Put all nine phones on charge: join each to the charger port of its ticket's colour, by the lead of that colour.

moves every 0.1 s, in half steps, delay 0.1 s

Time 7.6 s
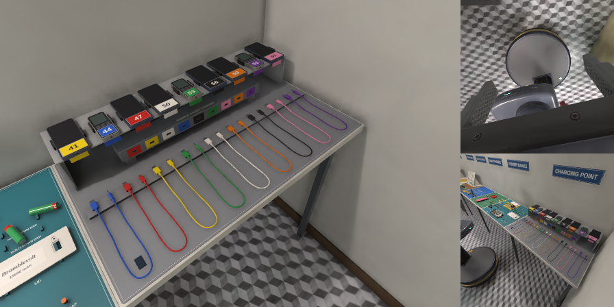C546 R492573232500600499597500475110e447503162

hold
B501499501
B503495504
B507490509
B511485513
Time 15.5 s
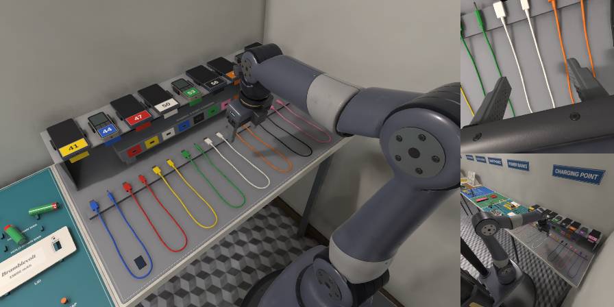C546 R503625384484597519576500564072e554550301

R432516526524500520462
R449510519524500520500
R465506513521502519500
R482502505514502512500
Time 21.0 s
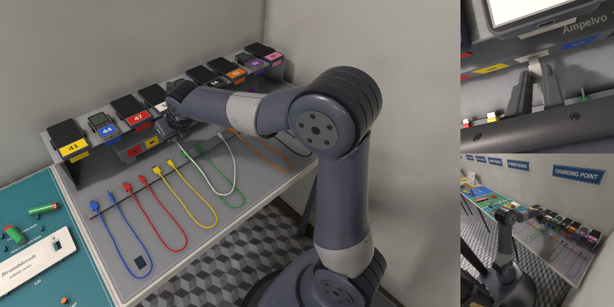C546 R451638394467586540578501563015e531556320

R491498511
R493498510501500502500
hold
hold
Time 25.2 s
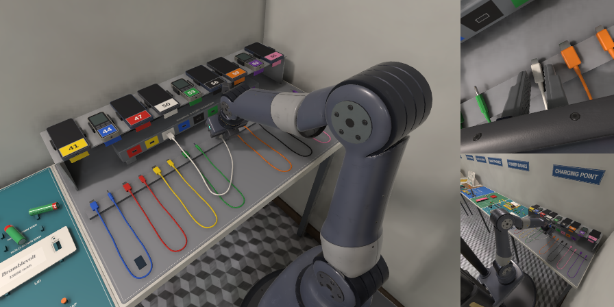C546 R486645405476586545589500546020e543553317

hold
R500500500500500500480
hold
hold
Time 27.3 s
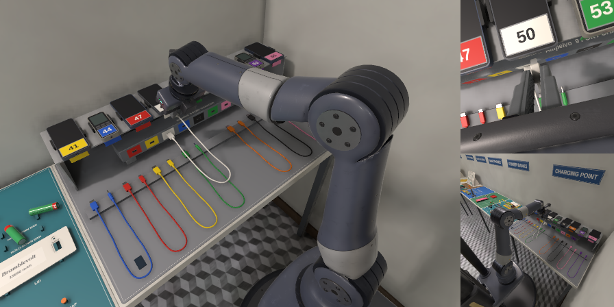C546 R456618398468586540578500563011e537554316

hold
hold
R501498502500498500500
R500498503
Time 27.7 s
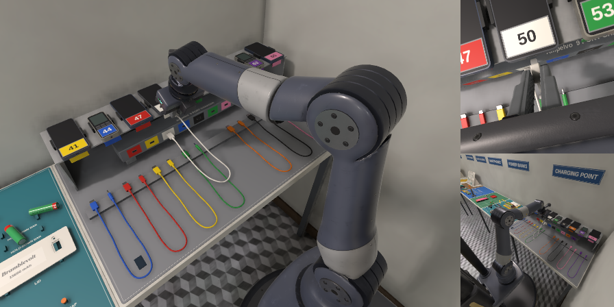C546 R456618398467586540578500563011e537554317

R496500505
R495500506
R494500509
R492502513
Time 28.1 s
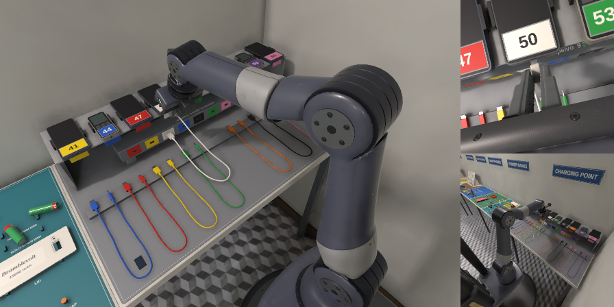C546 R455618399467586539577500563011e536554318

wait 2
R494502509
hold
R490504514
R487504519502500503500
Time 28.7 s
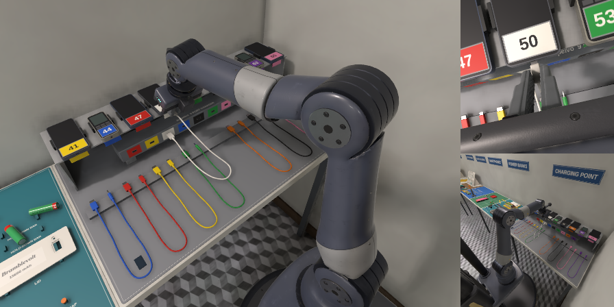C546 R455618399468586539577500563011e535555319

hold
hold
R499502506
R503500498
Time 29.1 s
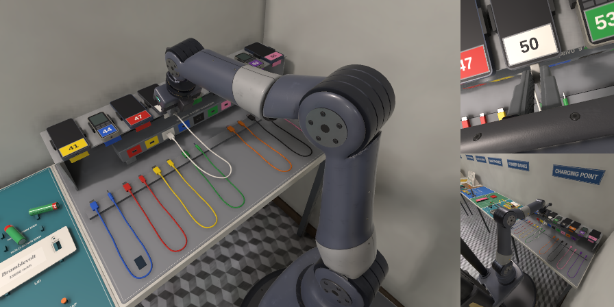C546 R454618400468587538577501563011e534555320

R507500495
hold
hold
R505498497499500498513
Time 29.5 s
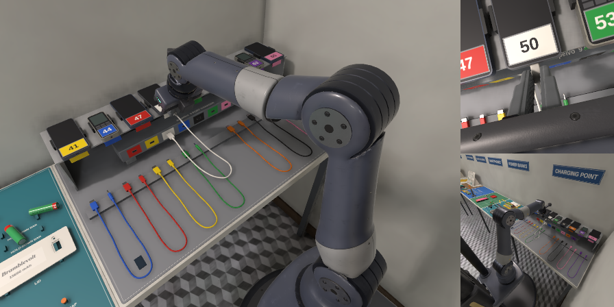C546 R454618400466585540577501563011e536554318

hold
hold
hold
R503498500
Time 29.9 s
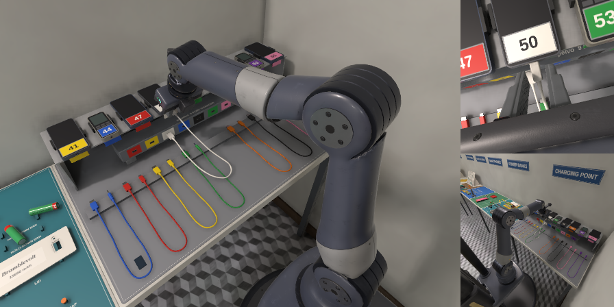C546 R455618399467586540577501563024e536554318

R510486497
R521474495
R543478502
R561494513
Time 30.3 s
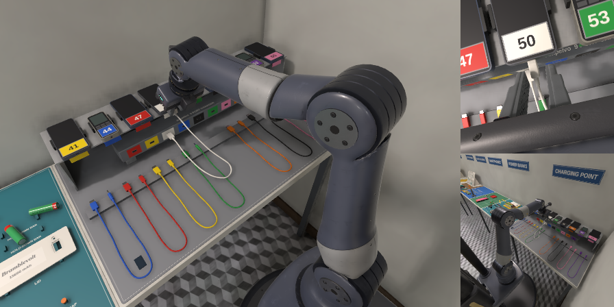C546 R457615399467586540577501564024e537554317

R576510525
R586522532
R590532537
R587538539
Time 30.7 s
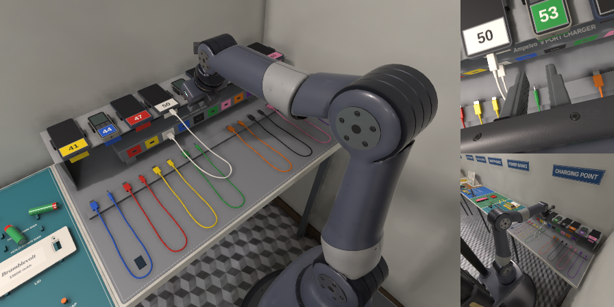C546 R473617404467586539577501564024e544552314

R588540541
R587538539
R587538539
R585538538
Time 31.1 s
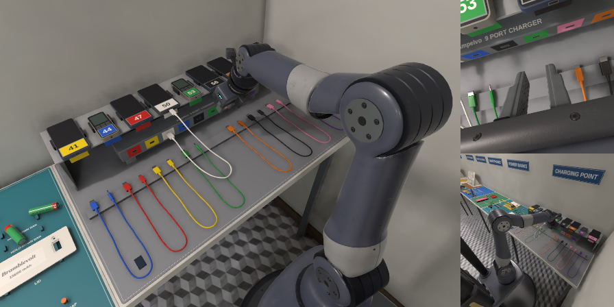C546 R492626413466586539577501564024e548552316

R579534535
R569530532
R555524525
R540518518
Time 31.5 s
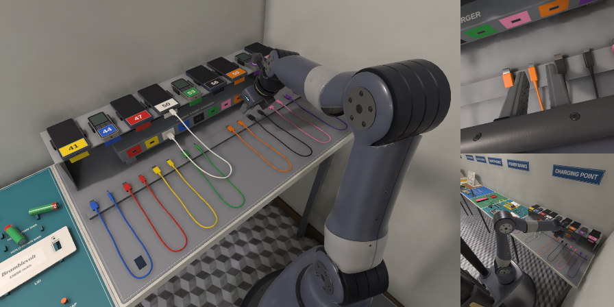C546 R507633420466586539577501564024e550553321

R521508509
hold
hold
hold
